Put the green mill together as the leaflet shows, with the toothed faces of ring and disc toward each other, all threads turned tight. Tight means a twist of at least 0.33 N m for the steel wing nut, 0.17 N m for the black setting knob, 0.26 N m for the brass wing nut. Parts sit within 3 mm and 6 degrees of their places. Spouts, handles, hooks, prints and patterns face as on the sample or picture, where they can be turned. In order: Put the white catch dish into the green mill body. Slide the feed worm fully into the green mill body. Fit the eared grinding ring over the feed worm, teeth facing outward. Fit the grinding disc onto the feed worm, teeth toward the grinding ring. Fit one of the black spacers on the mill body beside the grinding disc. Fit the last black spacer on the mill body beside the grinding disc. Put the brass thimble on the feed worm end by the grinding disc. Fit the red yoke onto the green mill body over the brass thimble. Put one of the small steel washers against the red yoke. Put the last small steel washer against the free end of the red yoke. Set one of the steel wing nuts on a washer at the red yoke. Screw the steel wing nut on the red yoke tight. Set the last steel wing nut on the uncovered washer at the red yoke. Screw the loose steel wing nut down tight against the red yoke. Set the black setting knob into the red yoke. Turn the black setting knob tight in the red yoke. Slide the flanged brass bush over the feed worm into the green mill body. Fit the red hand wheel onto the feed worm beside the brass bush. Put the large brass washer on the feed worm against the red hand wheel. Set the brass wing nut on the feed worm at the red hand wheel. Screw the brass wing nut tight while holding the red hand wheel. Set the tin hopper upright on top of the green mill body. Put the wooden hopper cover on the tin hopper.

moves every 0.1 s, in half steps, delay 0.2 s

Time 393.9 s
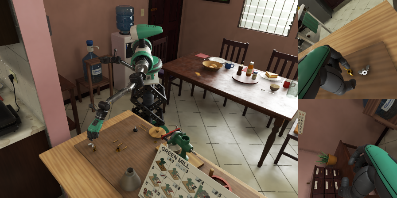C531 R375698773404488473471536588019t517523606i517570607m506544574r490540566l478539559e493740794 L421734510500600500550500587015t515475624i516432625m506457574r490460566l479461560e485671596

L480532503
L472552503500498500500
L474560503
L482554503
L494538500
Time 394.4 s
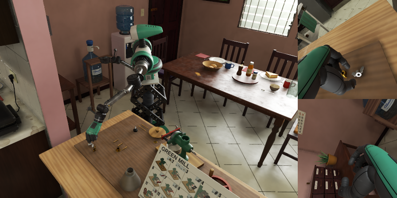C531 R375698773404488473471536588019t517523606i517570607m506544574r490540566l478539559e493740794 L416744511500600500549500587015t515475624i516432626m506457574r490460566l479461560e477677598

L500518500
hold
hold
L500500500
hold
L500502500i499500500
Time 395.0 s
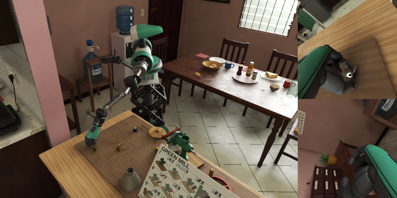C531 R375698773404488473471536588019t517523606i517570607m506544574r490540566l478539559e493740794 L415749511500600500549500587015t515475624i516432625m506457574r490460566l479461560e474680599

L500504500
hold
L500504500
hold
Li500499500
Lt500497500i500502500
Lt500495500i500504500
hold
Lt499495500i500505500
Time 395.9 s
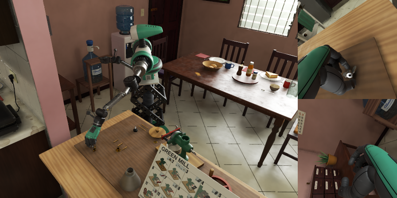C531 R375698773404488473471537588019t517523606i517570607m506544574r490540566l478539559e493740794 L415749511499600500549500587013t515473625i515433626m506457574r490460566l479461560e473681599

Lt500496500i501506500
Lt500495500i501507500
Lt500495500i501508499
Lt500495500i501510499
Lt500495500i501510499
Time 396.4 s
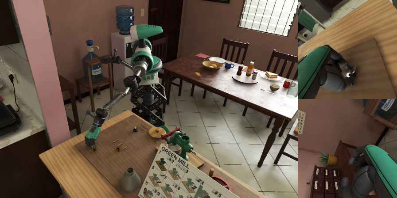C531 R375698773404488473471537588019t517523606i517570607m506544574r490540566l478539559e493740794 L415748510499600499549501587006t515466625i515435627m506457574r490460566l479461560e473681599

Lt500497500i501510499
Lt500499499i501510498
Lt500494498i502512497l500500499
Lt501489496i503515495m500500497r500500497l500500497
Lt501486495i503517494
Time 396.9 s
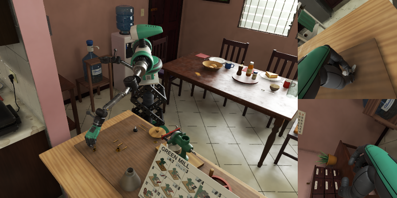C531 R375698773404488473471537588019t517523606i517570607m506544574r490540566l478539559e493740794 L415748510499600499549501587000t515463625i515439627m506457574r490460566l479461560e473681599

Lm500500497r500500497
Lm500500497r500500497l501499498
Lm500500497l501499498
Lm500500497r500500497l501499498
Lt502488496m500500497r500499497l500500498
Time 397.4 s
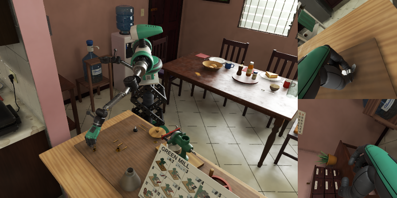C531 R375698773404488473471537588019t517523606i517570607m506544574r490540566l478539559e493740794 L415749510499600499549501587000t515461624i516441627m506456570r490460562l479460556e473681599

L500504504
L500496504m500500497r500499497l500500498
L502488502
L502478500m500500497r500499498l500499498
L500474500
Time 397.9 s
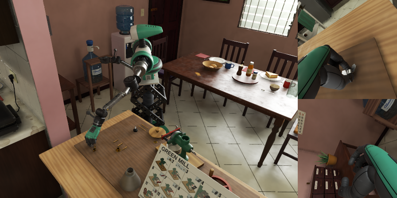C531 R375698773404488473471536588019t517523606i517570607m506544574r490540566l478539559e493740794 L415748511500600500549500587000t515462624i516442626m506456565r490459558l478460553e474680599

L500470500
L500466500m500499499r500498499
L500460502
L500458500
L500472500
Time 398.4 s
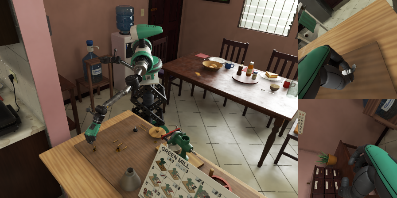C531 R375698773404488473471536588019t517523606i517570607m506544574r490540566l478539559e493740794 L415740511500600500549500587000t515462624i516442626m506455563r490457556l478459551e478676598

L500488500
hold
L500500500
L500498504
L495490528500504502500
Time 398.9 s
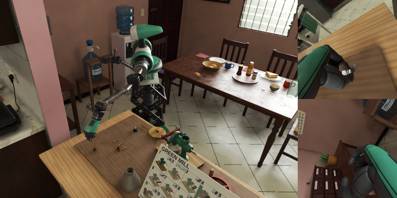C531 R375698773404488473471536588019t517523606i517570607m506544574r490540566l478539559e493740794 L415736511500600500549500587000t515462624i516442626m506455563r490457556l478459551e479675597

L489480555500510506500
L486474579500514508500
L484470595502516510500
L481466603503518512500e570456503
L479466605505518512500e562466507
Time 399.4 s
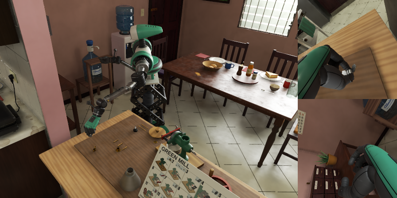C531 R375698773404488473471536588019t517523606i517570607m506544574r490540566l478539559e493740794 L412731525495600500556503583000t515462624i516442626m506455563r490457556l478459551e493665596

L479466603505518512500e550472508
L481468603502518510500e545472510
L479466603503518512500e541478510
L477464605505518512500
L477464605505518512500
